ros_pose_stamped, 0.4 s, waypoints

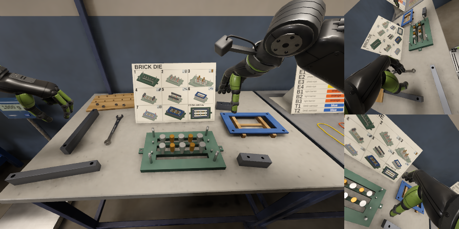R 457 -183 230, 0 0 -100, 100 0 0, 96, tips 15 -12 123, 21 106 124, 4 106 125, -13 107 122, -28 104 102. L 405 361 200, 0 0 -100, -51 86 0, 29, tips 15 -24 124, 23 -69 126, 7 -69 125, -10 -40 66, -21 -39 60. Base. Camera 108 -1 441, 78 0 -62, 0 -100 0
right_pose: {position: {x: 0.4574, y: -0.1831, z: 0.2300}, orientation: {x: -0.708, y: -0.707, z: 0.001, w: 0.002}}
right_gripper: {position: 0.0960}
right_thumb: {thumb_x: 0.0149, thumb_y: -0.0120, thumb_z: 0.1231}
right_index: {index_x: 0.0211, index_y: 0.1056, index_z: 0.1242}
right_middle: {middle_x: 0.0039, middle_y: 0.1063, middle_z: 0.1253}
right_ring: {ring_x: -0.0126, ring_y: 0.1067, ring_z: 0.1216}
right_little: {little_x: -0.0281, little_y: 0.1043, little_z: 0.1022}
left_pose: {position: {x: 0.4047, y: 0.3609, z: 0.2004}, orientation: {x: -0.262, y: 0.965, z: -0.001, w: 0.001}}
left_gripper: {position: 0.0294}
left_thumb: {thumb_x: 0.0145, thumb_y: -0.0245, thumb_z: 0.1244}
left_index: {index_x: 0.0234, index_y: -0.0690, index_z: 0.1258}
left_middle: {middle_x: 0.0066, middle_y: -0.0688, middle_z: 0.1250}
left_ring: {ring_x: -0.0099, ring_y: -0.0401, ring_z: 0.0659}
left_little: {little_x: -0.0210, little_y: -0.0392, little_z: 0.0596}
base: {forward: 0.0000, left: 0.0000, turn_left: 0.000}

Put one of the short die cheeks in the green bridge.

right_pose: {position: {x: 0.4569, y: -0.1823, z: 0.2306}, orientation: {x: -0.708, y: -0.707, z: 0.001, w: 0.001}}
left_pose: {position: {x: 0.4048, y: 0.3618, z: 0.2004}, orientation: {x: -0.262, y: 0.965, z: -0.001, w: 0.001}}
left_thumb: {thumb_x: 0.0147, thumb_y: -0.0245, thumb_z: 0.1246}
left_ring: {ring_x: -0.0099, ring_y: -0.0400, ring_z: 0.0657}
left_little: {little_x: -0.0216, little_y: -0.0393, little_z: 0.0591}
base: {forward: 0.0054, left: -0.0095, turn_left: 0.030}
